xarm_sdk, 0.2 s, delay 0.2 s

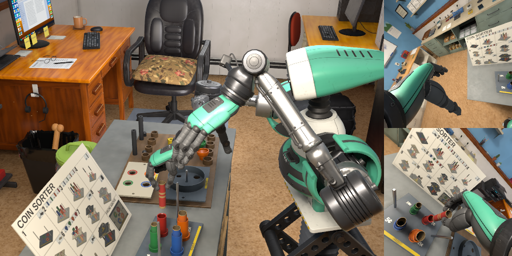R 501 19 196, 0 0 -100, 98 -18 0, 14, tips 15 32 124, 24 60 125, 6 61 125, -10 43 56, -22 42 51. L 425 332 480, 0 -1 -100, -96 -26 0, 96, tips 15 12 123, 21 -106 124, 4 -106 125, -13 -107 122, -28 -104 102. Base. Camera 548 1185 977, -10 -89 -45, -99 11 1
right.set_servo_cartesian([501.1, 19.1, 196.1, -179.8, 0.3, 79.5])
right.set_gripper_position(123)
right.move_thumb(15.1, 31.8, 124.0)
right.move_index(24.0, 60.2, 125.2)
right.move_middle(5.6, 61.1, 125.3)
right.move_ring(-9.8, 43.2, 55.7)
right.move_little(-21.7, 41.6, 50.8)
left.set_servo_cartesian([424.8, 331.6, 480.0, 180.0, -0.4, -74.7])
left.set_gripper_position(850)
left.move_thumb(15.1, 12.0, 123.1)
left.move_index(21.1, -105.7, 124.2)
left.move_middle(4.0, -106.2, 125.3)
left.move_ring(-12.5, -106.9, 121.5)
left.move_little(-28.1, -104.4, 102.2)
base.move(0.0, 0.0, 0.0)

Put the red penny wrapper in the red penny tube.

right.set_servo_cartesian([501.2, 24.9, 178.8, -179.8, 0.2, 79.9])
right.set_gripper_position(0)
right.move_thumb(15.9, 42.0, 120.9)
right.move_index(22.9, 55.0, 123.6)
right.move_middle(5.9, 56.0, 123.3)
right.move_ring(-10.0, 42.6, 55.9)
right.move_little(-21.3, 41.6, 50.8)
left.set_servo_cartesian([424.6, 330.6, 480.5, 180.0, -0.4, -74.8])
base.move(0.1, -0.1, 0.0)
